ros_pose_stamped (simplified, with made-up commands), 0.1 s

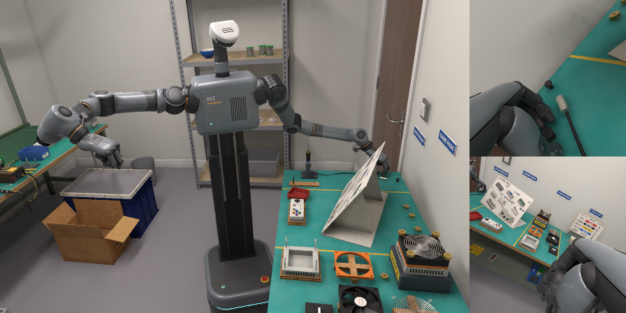R 500 -420 434, -12 15 -98, 43 90 8, 0, tips 24 44 80, 24 48 124, 6 44 75, -13 40 67. L 108 750 18, 2 4 -100, -61 -79 -5, 29, tips 17 -24 124, 26 -70 125, 6 -70 125, -13 -40 67. Base. Camera 1524 -149 910, -89 10 -44, 15 99 -8
right_pose: {position: {x: 0.4999, y: -0.4195, z: 0.4336}, orientation: {x: -0.215, y: -0.972, z: -0.061, w: 0.077}}
right_gripper: {position: 0.0000}
right_thumb: {thumb_x: 0.0239, thumb_y: 0.0442, thumb_z: 0.0804}
right_index: {index_x: 0.0235, index_y: 0.0475, index_z: 0.1240}
right_middle: {middle_x: 0.0056, middle_y: 0.0437, middle_z: 0.0750}
right_ring: {ring_x: -0.0131, ring_y: 0.0402, ring_z: 0.0669}
left_pose: {position: {x: 0.1080, y: 0.7501, z: 0.0176}, orientation: {x: -0.946, y: 0.322, z: -0.005, w: 0.024}}
left_gripper: {position: 0.0293}
left_thumb: {thumb_x: 0.0169, thumb_y: -0.0240, thumb_z: 0.1236}
left_index: {index_x: 0.0256, index_y: -0.0696, index_z: 0.1249}
left_middle: {middle_x: 0.0056, middle_y: -0.0700, middle_z: 0.1245}
left_ring: {ring_x: -0.0131, ring_y: -0.0402, ring_z: 0.0668}
base: {forward: 0.0000, left: 0.0000, turn_left: 0.000}

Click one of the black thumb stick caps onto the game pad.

right_pose: {position: {x: 0.5001, y: -0.4182, z: 0.4342}, orientation: {x: -0.215, y: -0.972, z: -0.060, w: 0.077}}
right_thumb: {thumb_x: 0.0231, thumb_y: 0.0436, thumb_z: 0.0803}
right_index: {index_x: 0.0238, index_y: 0.0467, index_z: 0.1239}
right_middle: {middle_x: 0.0056, middle_y: 0.0440, middle_z: 0.0758}
right_ring: {ring_x: -0.0130, ring_y: 0.0402, ring_z: 0.0668}
left_pose: {position: {x: 0.1076, y: 0.7498, z: 0.0137}, orientation: {x: -0.946, y: 0.322, z: -0.004, w: 0.024}}
left_gripper: {position: 0.0257}
left_thumb: {thumb_x: 0.0169, thumb_y: -0.0270, thumb_z: 0.1236}
left_index: {index_x: 0.0256, index_y: -0.0656, index_z: 0.1249}
left_middle: {middle_x: 0.0056, middle_y: -0.0670, middle_z: 0.1245}
left_ring: {ring_x: -0.0131, ring_y: -0.0402, ring_z: 0.0669}
